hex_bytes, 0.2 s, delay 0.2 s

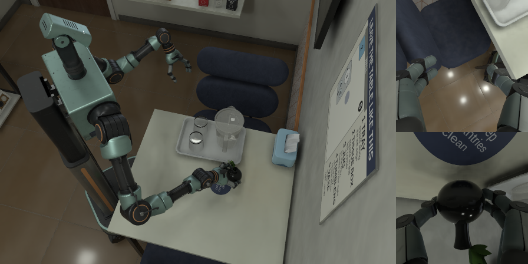R 149 1518 663, 65 67 36, -49 1 87, 65, tips 0 -43 145, 12 38 146, -12 39 146. L -109 1441 1219, 36 86 -35, -69 0 -72, 84, tips 0 51 145, 12 -50 147, -12 -50 147. Base. Camera 1580, -1 86 51, 100 1 0

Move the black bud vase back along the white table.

80A7857F885580484C9A4800800800800800800800800800800800800800800800548800800800800800800800800800800800800
